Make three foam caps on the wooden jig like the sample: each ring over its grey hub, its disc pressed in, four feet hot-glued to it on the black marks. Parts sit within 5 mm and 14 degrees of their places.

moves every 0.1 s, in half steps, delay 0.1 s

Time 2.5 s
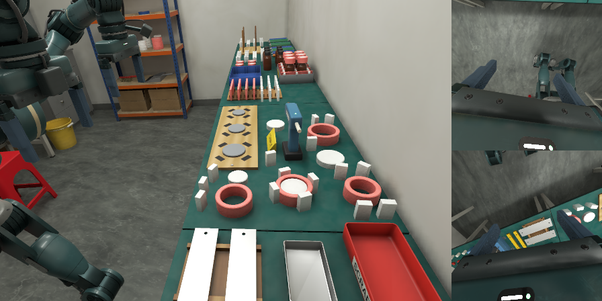C531 R422552348500600501529499596110e373511292 L426556427500600500471500404110e370517475

hold
R500494500 L500494500
R500482500e500482500 L500482500e500482500
R500466500e500464500 L500466500e500464500
R500454500e500456500 L500454500e500456500
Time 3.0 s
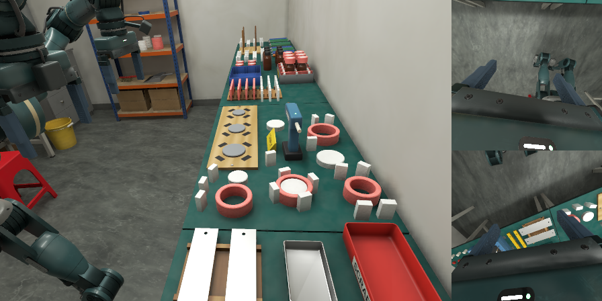C531 R422547348500600501529499596110e373507292 L426552427500600500471500404110e370513475

R500448500e499456502 L500448500e499454498
R500452500e499458502 L500454500e499456498
R500460500e500460500 L500460500e500460500
R500466500e501460498 L500466500e501464502
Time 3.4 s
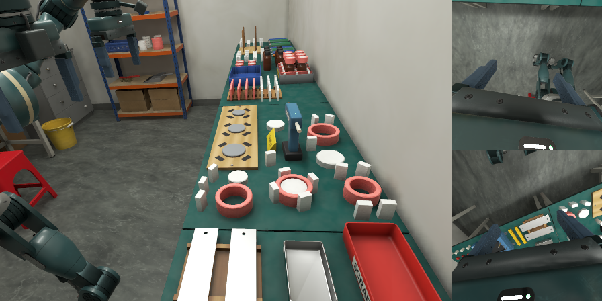C531 R422537348500600501529499596110e373497293 L426541427500600500471500404110e370503475

R500478500e501466496 L500476500e501470504
R500492500e501484496
hold
hold
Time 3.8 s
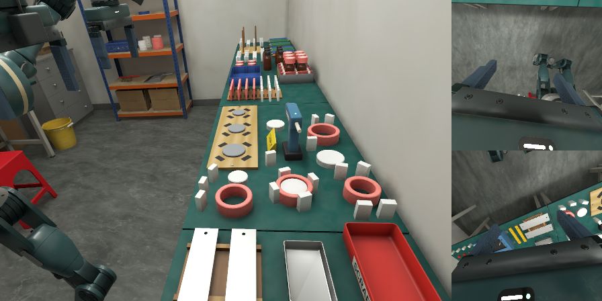C531 R422534348500600501529499596110e373493292 L426539427500600500471500404110e370499475

hold
hold
R497510474501500498460
R495522445499500498460
R494532419499500498460
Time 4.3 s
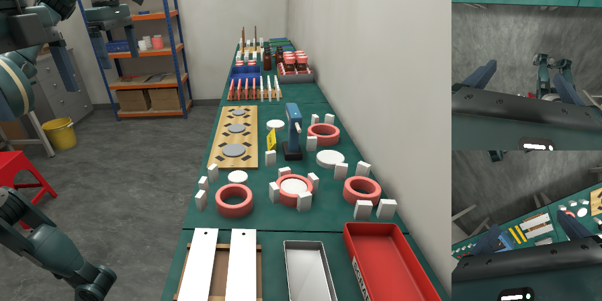C531 R422536344501600501529499596106e372493286 L426538428500600500471500404110e370499475

R492536409499500496460e473510418
R492540402497500495460e466512416
R491540398497500495460e463518417
R492542396499500496460e460522420
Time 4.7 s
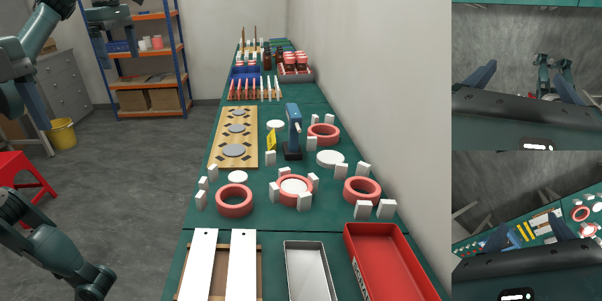C531 R420544324505600499529499596070e365497267 L426538427500600500471500404110e370499475

R492542396499500496460
R492542396497500495466
R492540396497500495500
R489540397497500495500e450532440
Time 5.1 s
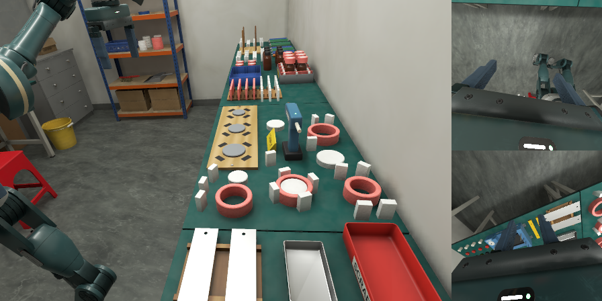C531 R419553300509600498529499596034e355504251 L426538427500600500471500404110e370499475

R489542397497500495500e450530449
R491542398497500495500
R491542398
R491540398497502497500
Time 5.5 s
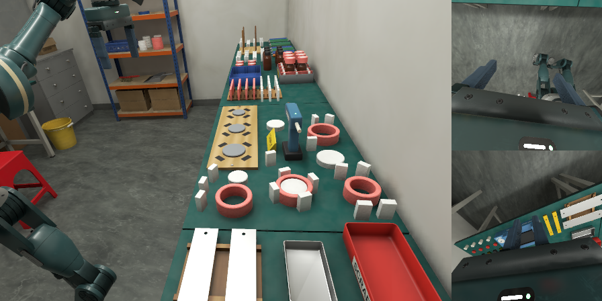C531 R417563277513599497529499596022e343512239 L426538427500600500471500404110e370499475

R491540398497502495500
R491542398498500493500e450532471
R491542398497500495500
R492538402497500495500
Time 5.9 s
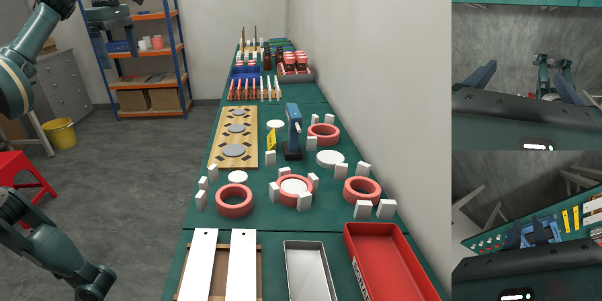C531 R415572254517599495529500596022e333520233 L426538427500600500471500404110e370499475

R492536410
R493528428499500498500
R496520447499500498500
R497510472499500498500
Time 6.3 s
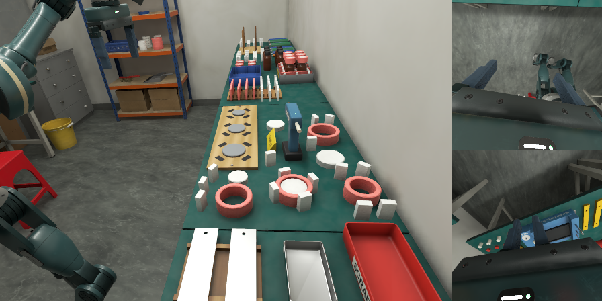C531 R413579236519598495529500596022e328526230 L426538427500600500471500404110e370499475

hold
hold
hold
hold
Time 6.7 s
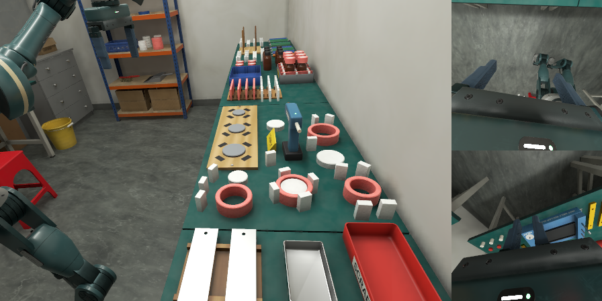C531 R413580234520598494529500596022e327526230 L426538427500600500471500404110e370499475

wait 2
L504504501501500498500
L508508500501502496500
L514514502500504494500
L522520504501506490500e499506504
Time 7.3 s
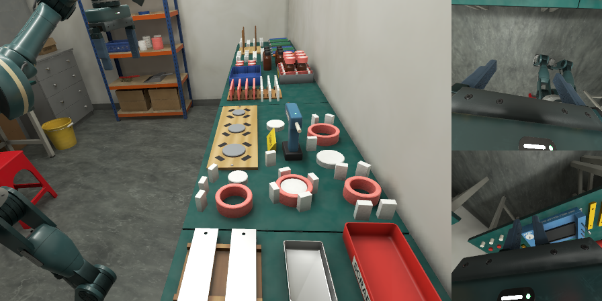C531 R413580234520598494529500596022e327526230 L427540427502600500470501405110e370500476

L527526506502510486500e497504503
L530530504502512484500e498508506
L536534504503514482500e500512508
R500502500 L540538505503518480500e502514509
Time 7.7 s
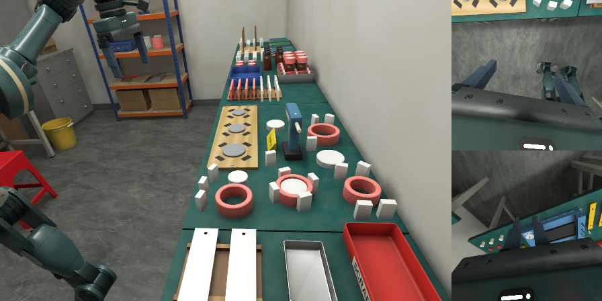C531 R413580234520598494529500596022e327526230 L433546428512599501463506407110e370502477

L543540502505522476500e501518511
L544542498506526473500e499520512
L545542494506530473500e499520512
L545542488506536471500e501522513
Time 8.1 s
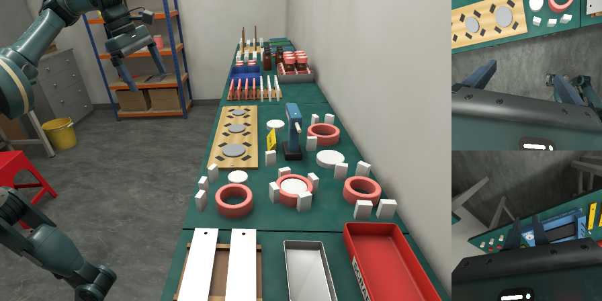C531 R413580234520598494529500596022e327527230 L443555428531595501448517416110e370506479

L541542478507542467500e498524514
L536540469508546465500e498526514
L534532462506550462500e498528514
L538516461506552458500e496528513
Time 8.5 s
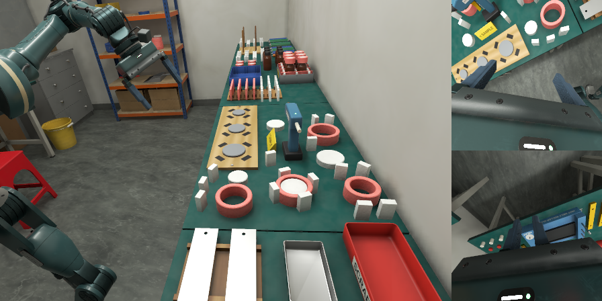C531 R413580234520598494529500596022e327526230 L451564423553585491430537438110e370511482

L542496462505550452500e494530515
L541478464506548448500e492530514
R500500500 L536468460509548444500e492532514
L527460456512550441500
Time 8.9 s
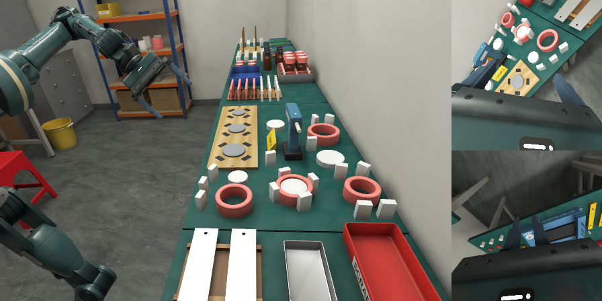C531 R413580234520598494529500596022e327526230 L460562414573561470432566469110e369518485

L517446455518554435500e490536514
L507436460523552432500e490542514
L499434460526548428500e492544514
L488438455531548426500e499546510
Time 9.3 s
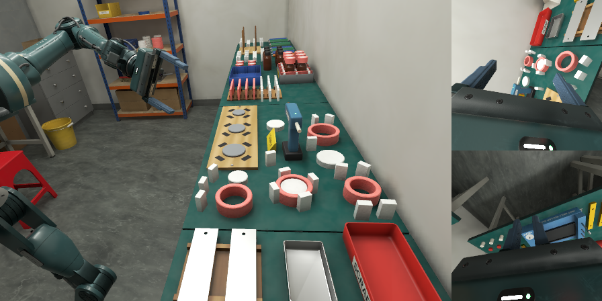C531 R413580234520598494529500596022e327526230 L463550404579528445468595503110e367527488

L475446449533546426500
L462452444534546424500
L450466440537546421500
L441478438537546419500
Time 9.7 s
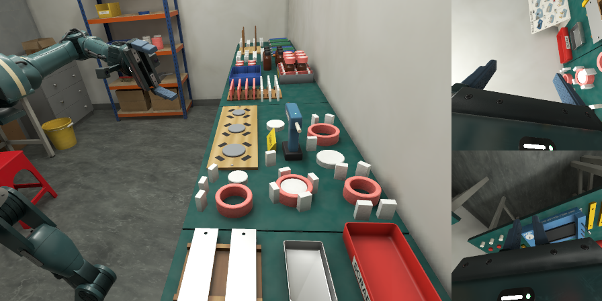C531 R413580234520598494529500596022e327526230 L456539392562503422531591528110e369536489

L433488435537548419500
L427504440537548419500
L426518446537548419500
L424532452537548419500
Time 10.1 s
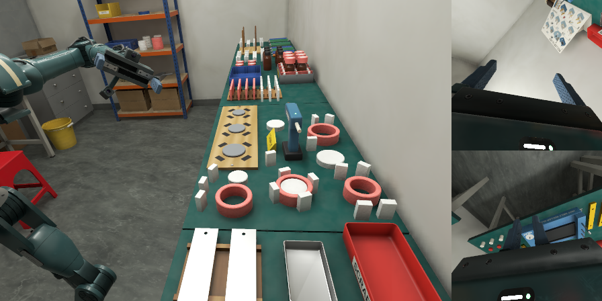C531 R413580234520598494529500596022e327526230 L440538379529498404586544525110e375541487

L426544460537548421500e532516488
L430554470539550422500e535514487
Re499498502 L439562481538550425500e533494484
Re499500502 L450570494536550429500e531484486
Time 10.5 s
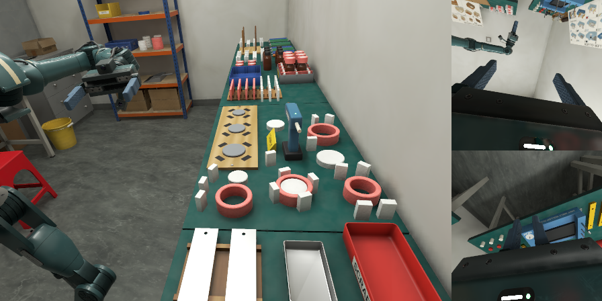C531 R413580234520598494529500596022e327526230 L425548371496518402598483493110e381543484

L453580505543558423500e532482482
Re500500500 L460588518547562420500e535478481
L482574528541552435500e526478482
L496564538538548446500e523480484
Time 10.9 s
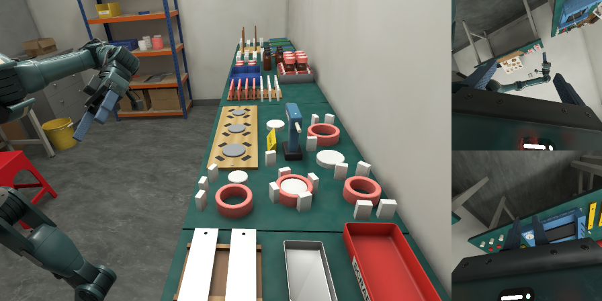C531 R413580234520598494529500596022e327526230 L416565374477553418566446447110e388539481

L504558547539546451500e518476486
L511550551540542455500e516476488
L518540553538538461500e513476489
L524534556537536465500e512470487
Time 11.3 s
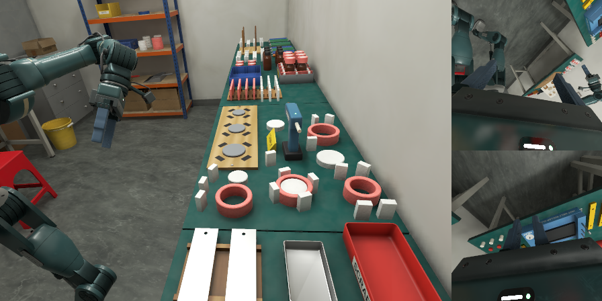C531 R413580234520598494529500596022e327526230 L418577384478581446521450416110e391534478

L527526558536532469500e510474488
L528516556534528474500e507476491
L527510553531526478500e507480490
L524504546528522481500e504480493
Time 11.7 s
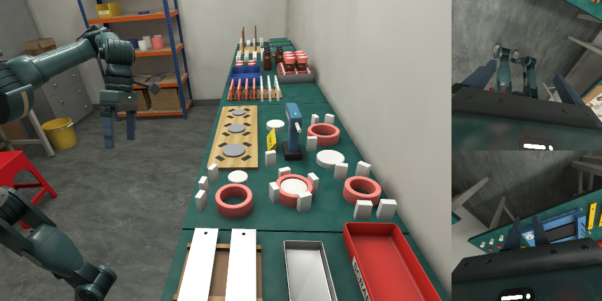C531 R413580234520598494529500596022e327526230 L424582397488596474490473404110e393529477

L521500543525518484500e502482494
L520498539522514488500e502484494
L516498532519512491500e501486496
L512496524514508494500
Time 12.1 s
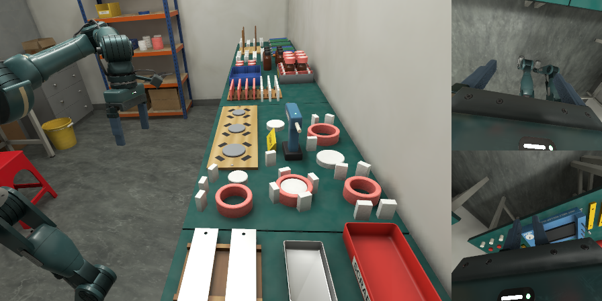C531 R413580234520598494529500596022e327526230 L429582407497600493475493404110e393525476

L510496515510506494500
L506498510
L501500502502500499500
L500500500
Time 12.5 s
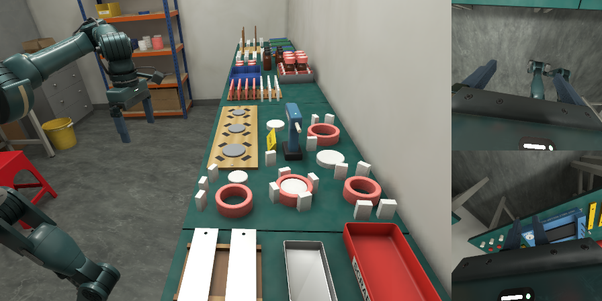C531 R413580234520598494529500596022e327526230 L431581410500600499471499404110e393525475

hold
hold
hold
B501502500
B502504501
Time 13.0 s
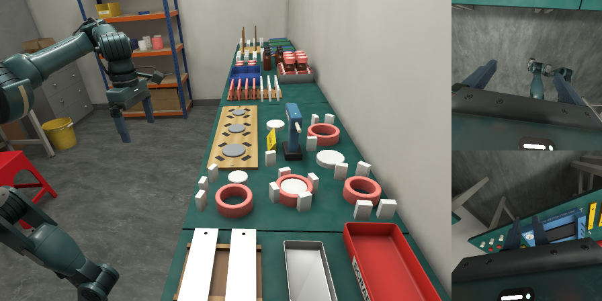C531 R413580234520598494529500596022e327526230 L431581410500600500471500404110e393525475

B504507501
B505509502
B506511502
B507513502
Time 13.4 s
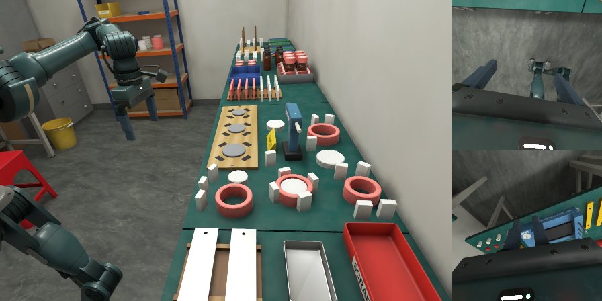C531 R417580237520598494529500596022e331526233 L434581414500600500472500404110e396525479

B508516503
B509518504
B510520504
B511521504
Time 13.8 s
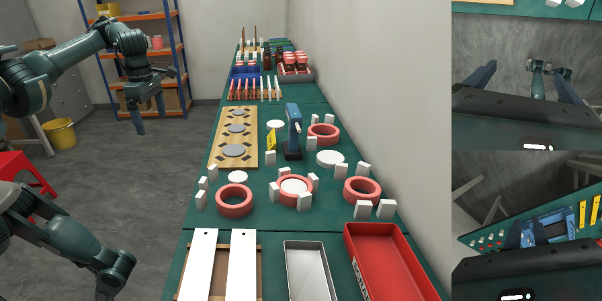C531 R425580245520598494528500596022e339526240 L439581421500600500473500404110e401525486

B513524504
B514526504
B514527505
B515529505
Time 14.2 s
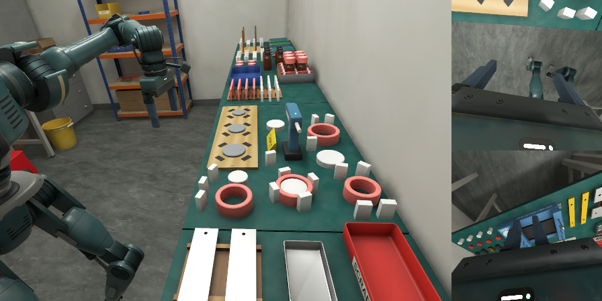C531 R435580255520598495526500596022e349526249 L448581432500600500474500403110e408525496

B516530505
B517532506
B517533507
B518534506
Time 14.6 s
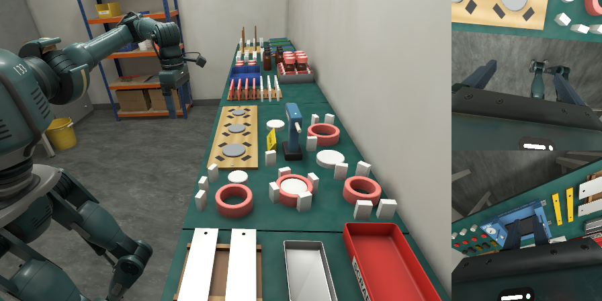C531 R449580269520598495525500597022e363526261 L457581445500600500476500403110e417525509

B518535506
B519536507
B520537507
B520538507
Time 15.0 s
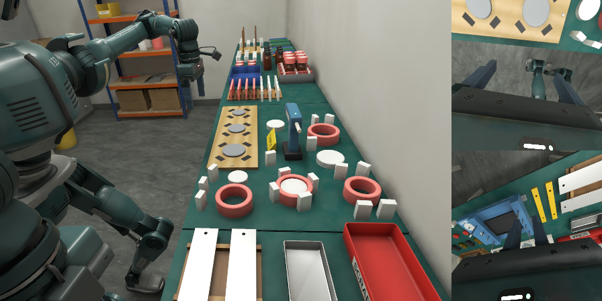C531 R463580284520598495523500597022e378526275 L469581461500600500478500403110e427525524

B520539507
B520539507
B520539507
L500500500 B521539507
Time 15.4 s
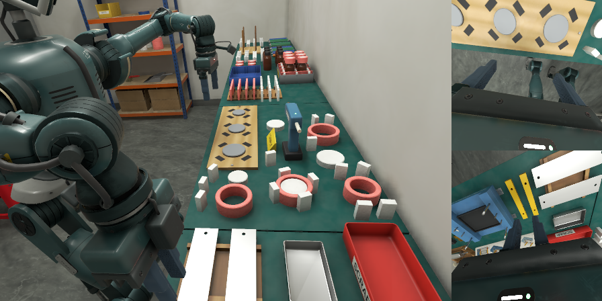C531 R479580302520598496520500598022e393526290 L480581479500600500480500402110e437525540

B521540507
B521540507
B520539507
B520539507
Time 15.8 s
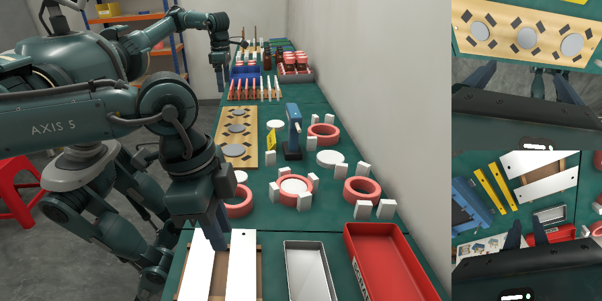C531 R494580319520598496518500598022e409526306 L492581496500600500482500402110e447525557

B520538507
B520537507
B519536507
B518536507
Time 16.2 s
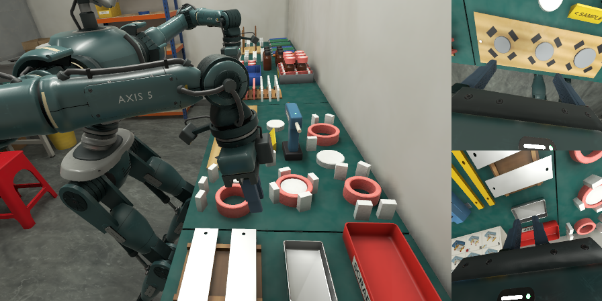C531 R508580337520598497516500599022e423526321 L502581514500600500484500401110e456525573

B518535506
B518534506
B517532506
B516531506
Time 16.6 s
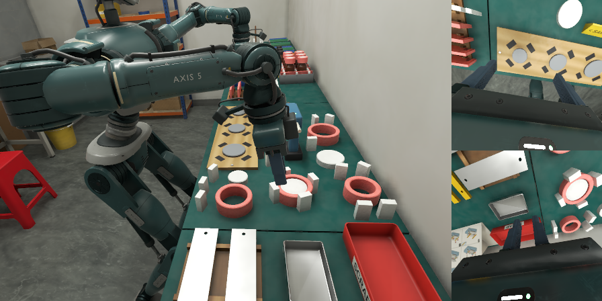C531 R521580353520598497514500599022e436526336 L511581529500600500486500401110e464525588

B515529505
B514527505
B514526505
B513525504
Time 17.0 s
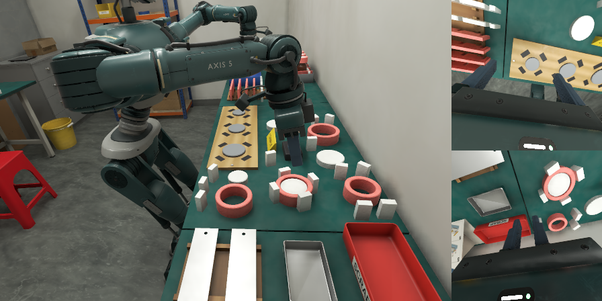C531 R531580366521598497513500599022e447526348 L518581542500600500488500401110e470525601

B512522504
B511520504
B510519503
B508517503
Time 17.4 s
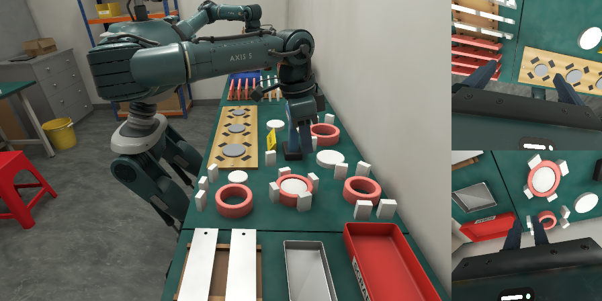C531 R538580376521598498512500599022e454526357 L524581552500600500489500401110e475525610

B507514503
B506512502
B505510501
B504508501
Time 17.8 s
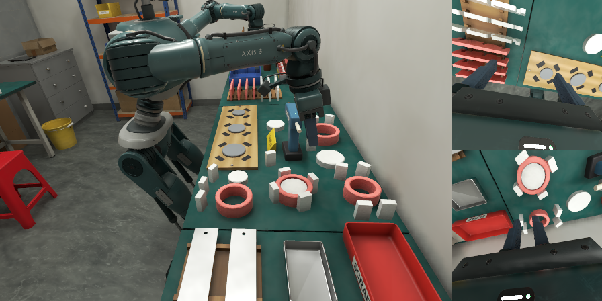C531 R543580382521598498511500599022e459526362 L527581558500600500489500401110e478525616

B503505501
hold
hold
hold
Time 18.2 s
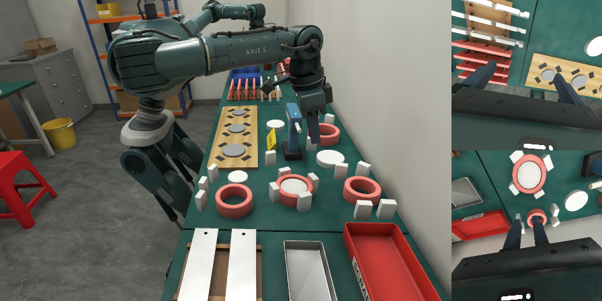C531 R544580383521598498511500599022e460526363 L528581560500600500490500401110e478525617

hold
hold
R524520503500508500500
R549542503500516500500
R571562505500522500500
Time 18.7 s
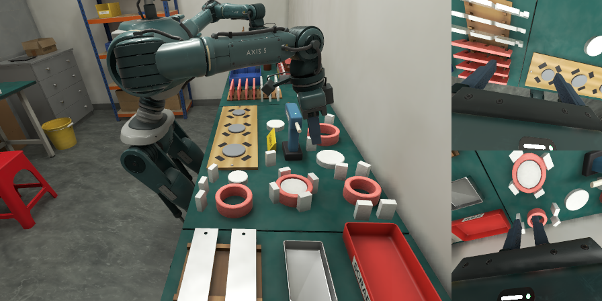C531 R547583384520598497515500599022e465526366 L527581560500600500490500401110e478525617

R585572507500526500500
R589574508498528499500
R585572507499526498500e585530559
R567558506501520498500e568526554
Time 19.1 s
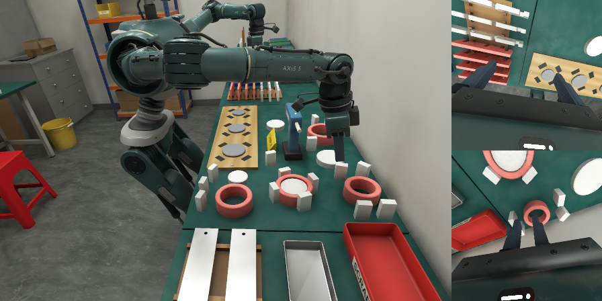C531 R566599385519598493534500594022e484532377 L528581560500600500490500401110e478525617

R548540505501516498500
R527522501
R508506500498502499500
hold
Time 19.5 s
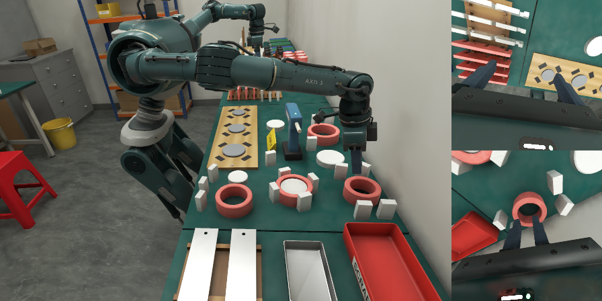C531 R574607386518598492543500590022e491535383 L528581560500600500490500401110e478525617

hold
R513524497
R526548495
R524564496
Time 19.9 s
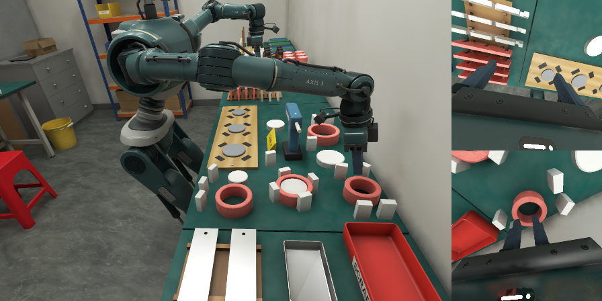C531 R576610386518598491543500590022e494539387 L527581560500600500490500401110e478525617

R518562497
R512554495
R509540496
R505522497
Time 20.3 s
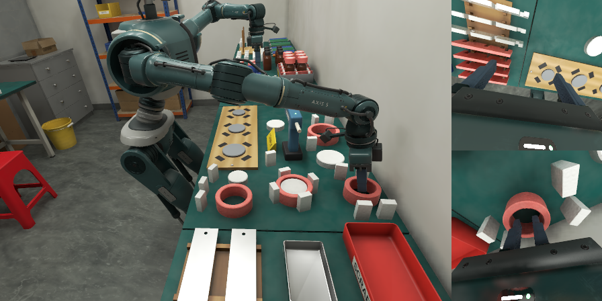C531 R580623385518598491543500590022e498548392 L528581560500600500490500401110e478525617

hold
hold
hold
hold
R500500500500500500519
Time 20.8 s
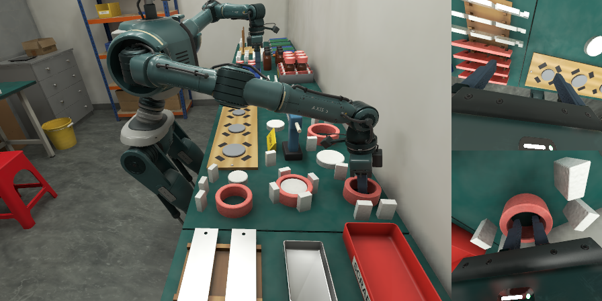C531 R580624385519598491543500590022e498549392 L528581560500600500490500401110e478525617

hold
hold
hold
hold
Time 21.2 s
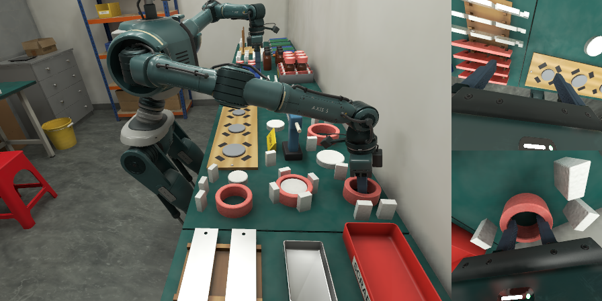C531 R580624385519598491543500590039e498549392 L528581560500600500490500401110e478525617

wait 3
R498470501
R495438505e488452478
R489410511501498498500
R481400522500494500500
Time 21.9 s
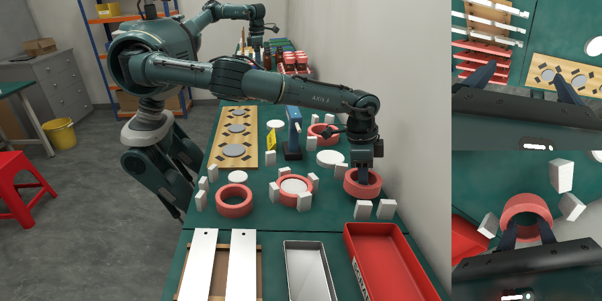C531 R579612386519598491542500591039e495540388 L528581560500600500490500401110e478525617

R473402544500486500500
R467412566500480500500
R462418577501476502500e473444484
R458424582501476502500
